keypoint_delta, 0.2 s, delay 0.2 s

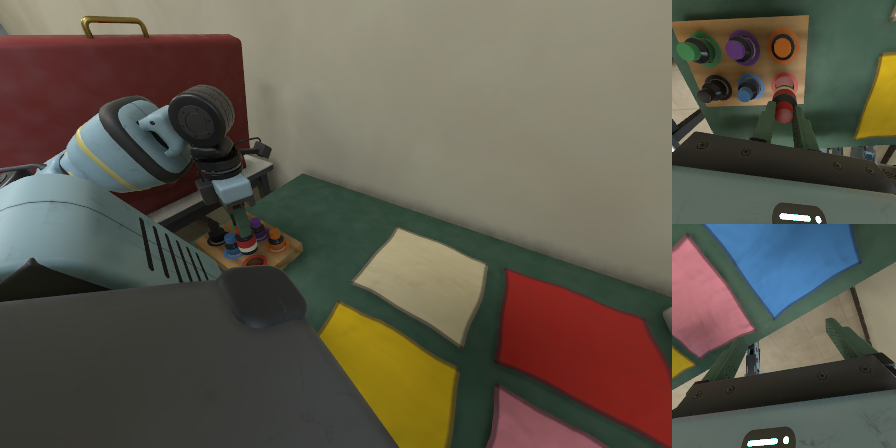R 413 262 -270, 1 100 1, 61 0 -79, 110. L -191 299 348, -1 100 -1, 63 0 -78, 24. Base. Head 52 40. Camera 448, 0 64 77, 100 0 0

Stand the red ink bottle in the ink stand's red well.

R500500500 L499531501498501502503501495 E499500
